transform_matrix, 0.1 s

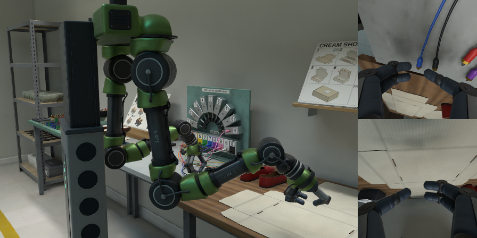R 516 -440 124, 55 20 -81, -35 94 0, 23, tips 0 -20 130, 12 20 130, -12 20 130. L 430 174 40, -2 -33 -94, 92 37 -15, 22, tips 0 20 130, 12 -19 131, -12 -19 131. Base. Camera -255 -1171 564, 40 90 -17, 92 -40 -1
right matrix: -0.761 -0.348 0.547 0.516 -0.282 0.938 0.204 -0.440 -0.584 0.001 -0.812 0.124; gripper: 0.023; thumb: 0.000 -0.020 0.130; index: 0.012 0.020 0.130; middle: -0.012 0.020 0.130
left matrix: -0.401 0.916 -0.022 0.430 0.866 0.371 -0.335 0.174 -0.299 -0.153 -0.942 0.040; gripper: 0.022; thumb: 0.000 0.020 0.130; index: 0.012 -0.019 0.131; middle: -0.012 -0.019 0.131
base: 0.000 0.000 0.000

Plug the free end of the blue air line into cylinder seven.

right matrix: -0.761 -0.348 0.547 0.516 -0.282 0.937 0.204 -0.440 -0.584 0.001 -0.812 0.124; index: 0.012 0.020 0.131; middle: -0.012 0.019 0.130
left matrix: -0.358 0.933 -0.040 0.427 0.888 0.327 -0.323 0.166 -0.289 -0.151 -0.945 0.020; gripper: 0.023; thumb: 0.000 0.021 0.130; middle: -0.012 -0.019 0.130
